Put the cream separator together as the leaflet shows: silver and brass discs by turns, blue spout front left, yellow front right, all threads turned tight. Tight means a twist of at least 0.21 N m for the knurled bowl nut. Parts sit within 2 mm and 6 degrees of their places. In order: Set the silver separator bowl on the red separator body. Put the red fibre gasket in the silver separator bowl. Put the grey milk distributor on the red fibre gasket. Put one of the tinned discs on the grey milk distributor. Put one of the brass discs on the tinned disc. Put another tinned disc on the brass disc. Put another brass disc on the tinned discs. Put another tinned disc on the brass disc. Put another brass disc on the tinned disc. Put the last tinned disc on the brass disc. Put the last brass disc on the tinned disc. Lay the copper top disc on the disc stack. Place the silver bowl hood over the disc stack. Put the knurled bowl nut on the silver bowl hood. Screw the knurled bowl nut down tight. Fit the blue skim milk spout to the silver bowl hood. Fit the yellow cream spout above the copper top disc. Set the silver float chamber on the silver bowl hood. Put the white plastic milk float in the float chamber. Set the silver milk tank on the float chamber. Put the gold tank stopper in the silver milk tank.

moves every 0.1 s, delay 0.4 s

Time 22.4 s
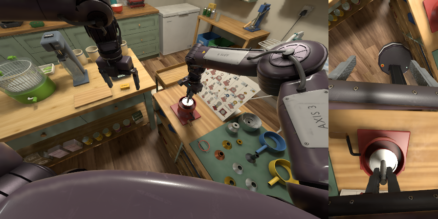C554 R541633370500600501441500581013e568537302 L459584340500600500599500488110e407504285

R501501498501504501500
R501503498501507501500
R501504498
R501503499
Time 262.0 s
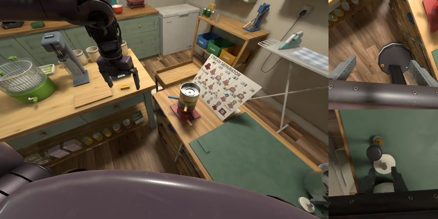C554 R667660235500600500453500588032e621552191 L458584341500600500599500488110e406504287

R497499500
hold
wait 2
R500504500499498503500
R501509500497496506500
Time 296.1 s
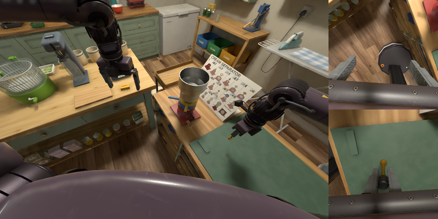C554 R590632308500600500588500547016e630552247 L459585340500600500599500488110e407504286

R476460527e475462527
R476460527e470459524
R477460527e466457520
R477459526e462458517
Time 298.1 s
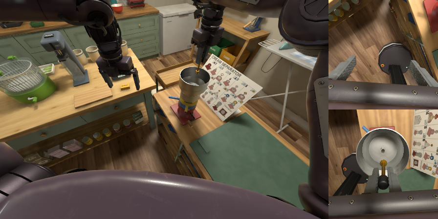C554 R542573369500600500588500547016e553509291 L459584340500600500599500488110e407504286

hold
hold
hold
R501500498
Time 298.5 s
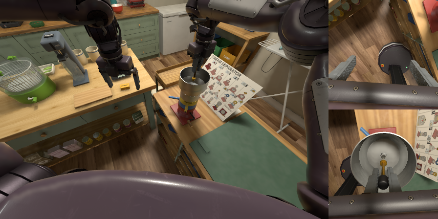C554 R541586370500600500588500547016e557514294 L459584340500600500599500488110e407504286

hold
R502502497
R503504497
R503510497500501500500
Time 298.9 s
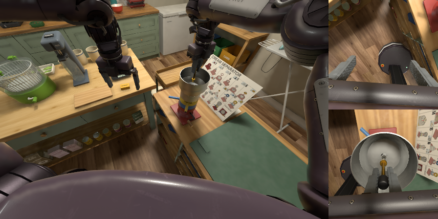C554 R541586370500600500588500547016e559514294 L459584340500600500599500488110e407504286

R502519498
R501521498
R502514498
R502509497
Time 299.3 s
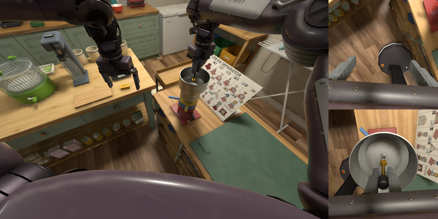C554 R541587370500600500588500547016e559514294 L459584340500600500599500488110e407504286

R501507497
R501506497
R501506498
R501504498
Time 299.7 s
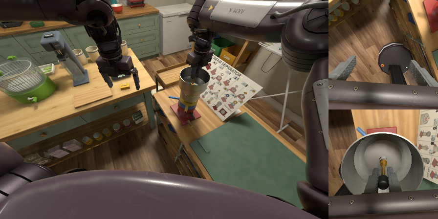C554 R541595370500600500589500546016e562518296 L459584340500600500599500488110e407504286

R501502498
hold
hold
hold
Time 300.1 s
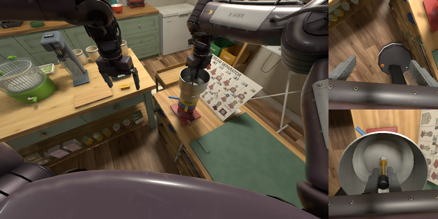C554 R541598370500600500589500546016e563519296 L459584340500600500599500488110e407504286

hold
hold
R503500497
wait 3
R502498498
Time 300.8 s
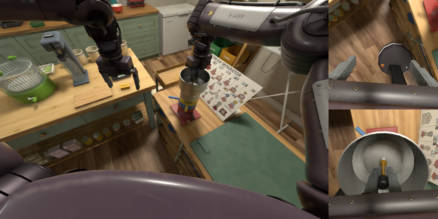C554 R541598370500600500589500546016e564519296 L459584340500600500599500488110e407504286

R501497497
R501498497
hold
R501501498
hold
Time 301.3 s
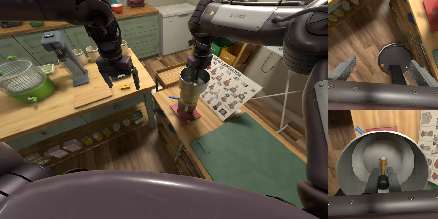C554 R542598370500600500589500546016e564519296 L459584340500600500599500488110e407504286

R501501498
hold
hold
hold
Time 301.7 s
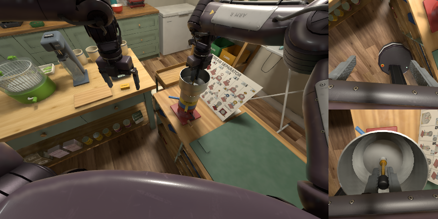C554 R542598370500600500589500546016e564519296 L459584340500600500599500488110e407504286

R501498497
R500497497
hold
R501500498
hold
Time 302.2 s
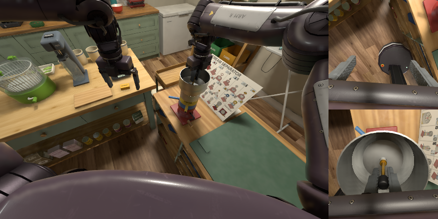C554 R542599370500600500589500546016e564519296 L459584340500600500599500488110e407504286

R501501498
hold
hold
hold
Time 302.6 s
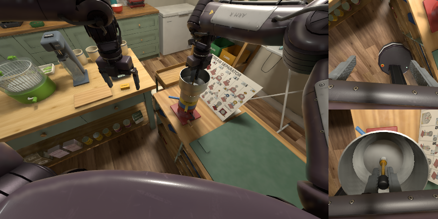C554 R541598370500600500589500546016e564519296 L459584340500600500599500488110e407504286

R501500497500500500517
hold
R501499498
R501499498
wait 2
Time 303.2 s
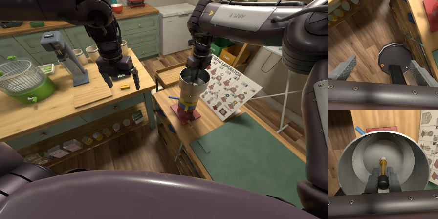C554 R541599370500600500589500546016e564519296 L459584340500600500599500488110e407504286

R501493498
R501480498
R502468495
R502459490e490479489
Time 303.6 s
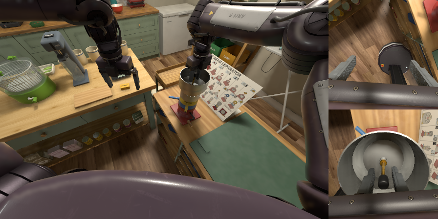C554 R541598370500600500589500546033e564519296 L459584340500600500599500488110e407504286

R505465478e506472482
R510482461e534475478
R513496449e549483476
R514499447e547488475
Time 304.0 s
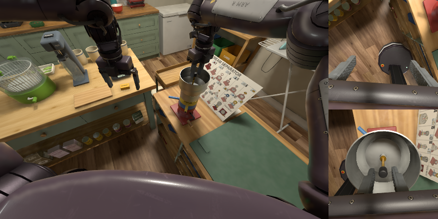C554 R542588369500600500589500546033e562516295 L459584340500600500599500488110e407504285

R513500449e538487471
R511500449e533489471
R508500454e529496476
R506500464e522500482
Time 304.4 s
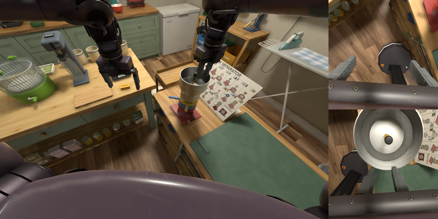C554 R545581352500600501589500546033e576504284 L459584340500600500599500488110e407504286

R505500478
R503500491
hold
R500500499
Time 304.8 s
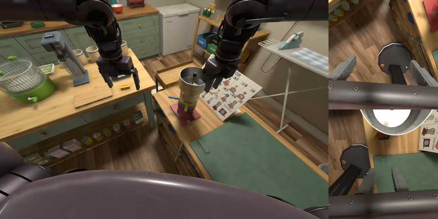C554 R549581332500600501589500546033e592500271 L459584340500600500599500488110e407504286

hold
hold
hold
R500499499
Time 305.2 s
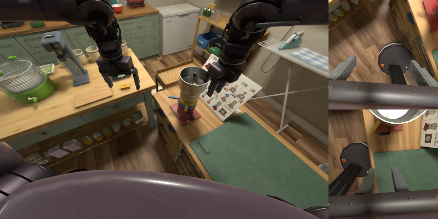C554 R551581329500600500589500546033e596500268 L459584340500600500599500488110e407504286

hold
hold
hold
hold
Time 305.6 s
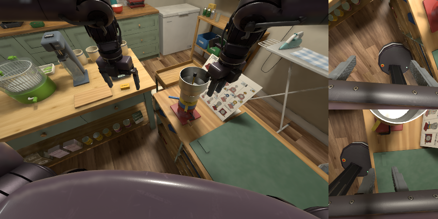C554 R550581329500600500589500546033e596500268 L459584340500600500599500488110e407504286

R500499498
hold
hold
hold
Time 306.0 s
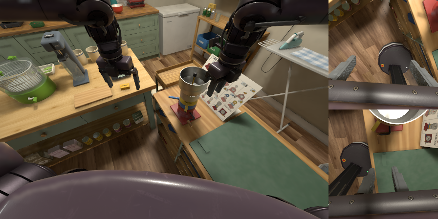C554 R550581329500600500589500546033e596500268 L459584340500600500599500488110e407504286

hold
hold
hold
hold
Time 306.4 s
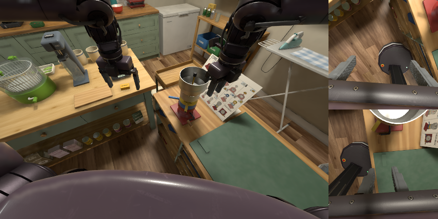C554 R550581329500600500589500546033e596500268 L459584340500600500599500488110e407504286

done
